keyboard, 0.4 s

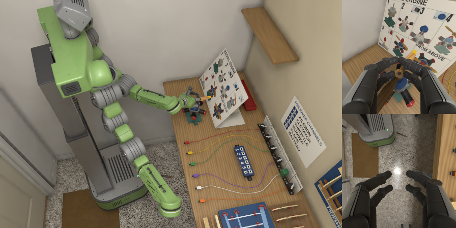R -23 1317 394, -6 97 25, 97 0 24, 30, tips 18 -23 146, 18 23 147, -18 23 147, -18 -23 147. L 134 1191 986, 53 54 65, 78 0 -63, 0, tips 18 5 146, 18 -8 146, -18 -16 146, -18 18 146. Base. Camera 2195, -1 81 59, 100 1 0

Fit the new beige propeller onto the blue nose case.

L> d1 f12
